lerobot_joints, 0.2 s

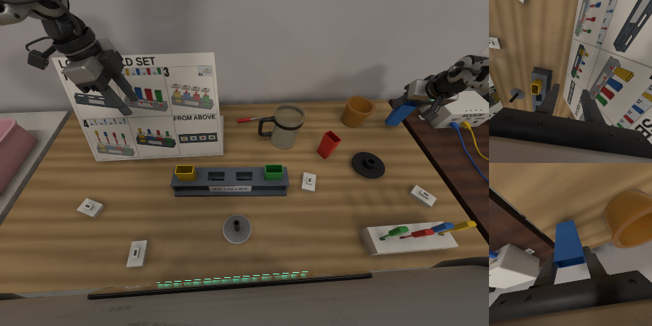R joints 82 53 -116 39 -65 37 -3, 587 -579 97, 48 -14 -87, 28 96 0, 48. L joints 104 49 -110 85 -71 76 -61, 501 253 220, -1 -18 -98, 100 -6 0, 42. Torso joints 428. Base. Head -4 57. Camera 110 -5 527, 54 -3 -84, -6 -100 0
{"right_j1.pos": 82.2, "right_j2.pos": 53.3, "right_j3.pos": -116.2, "right_j4.pos": 39.0, "right_j5.pos": -65.0, "right_j6.pos": 36.6, "right_j7.pos": -3.0, "right_grip.pos": 43, "left_j1.pos": 104.1, "left_j2.pos": 48.6, "left_j3.pos": -110.4, "left_j4.pos": 85.0, "left_j5.pos": -70.7, "left_j6.pos": 76.3, "left_j7.pos": -61.1, "left_grip.pos": 38, "t1.pos": 427.7, "forward.pos": 0.0, "left.pos": 0.0, "turn_left.pos": 0.0, "pan.pos": -3.6, "tilt.pos": 57.0}

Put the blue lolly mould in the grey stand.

{"right_j1.pos": 93.4, "right_j2.pos": 60.0, "right_j3.pos": -123.3, "right_j4.pos": 56.2, "right_j5.pos": -76.1, "right_j6.pos": 36.8, "right_j7.pos": 10.4, "right_grip.pos": 41, "left_j1.pos": 104.1, "left_j2.pos": 48.4, "left_j3.pos": -110.3, "left_j4.pos": 84.1, "left_j5.pos": -70.7, "left_j6.pos": 76.7, "left_j7.pos": -61.8, "left_grip.pos": 38, "t1.pos": 427.7, "forward.pos": -0.2, "left.pos": 0.0, "turn_left.pos": 0.0, "pan.pos": -3.6, "tilt.pos": 57.0}
